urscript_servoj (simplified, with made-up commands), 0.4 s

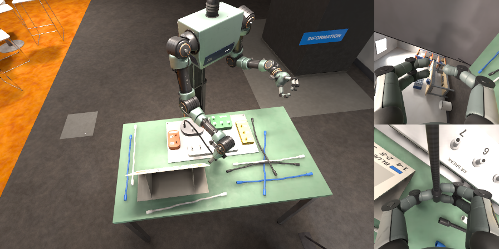R joints 12 5 74 3 -101 -96, 422 -278 55, -26 -2 -97, -9 100 0, 10, tips 0 -14 128, 12 13 131, -12 13 131. L joints -13 7 128 50 -33 -20, 535 152 420, 89 -45 -2, -15 -26 -95, 23, tips 0 20 129, 12 -19 131, -12 -20 131. Torso joints 887. Base. Camera 827 -767 1188, -50 37 -78, 63 78 -4
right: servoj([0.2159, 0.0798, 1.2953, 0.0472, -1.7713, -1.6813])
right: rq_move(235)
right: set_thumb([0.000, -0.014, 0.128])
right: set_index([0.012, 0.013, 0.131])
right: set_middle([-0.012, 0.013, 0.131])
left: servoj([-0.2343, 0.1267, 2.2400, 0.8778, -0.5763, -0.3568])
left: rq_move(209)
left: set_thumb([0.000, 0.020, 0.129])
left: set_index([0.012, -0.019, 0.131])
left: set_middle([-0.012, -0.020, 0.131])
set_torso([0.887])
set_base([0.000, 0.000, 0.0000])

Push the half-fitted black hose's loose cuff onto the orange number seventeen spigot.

right: servoj([0.1564, 0.1210, 1.3929, 0.1958, -1.8686, -1.5484])
right: rq_move(255)
right: set_thumb([0.000, -0.001, 0.121])
right: set_index([0.012, -0.001, 0.123])
right: set_middle([-0.012, 0.000, 0.124])
left: servoj([-0.2347, 0.1252, 2.2411, 0.8771, -0.5771, -0.3575])
left: set_thumb([0.000, 0.021, 0.129])
left: set_index([0.012, -0.020, 0.130])
set_base([0.000, 0.000, 0.0001])
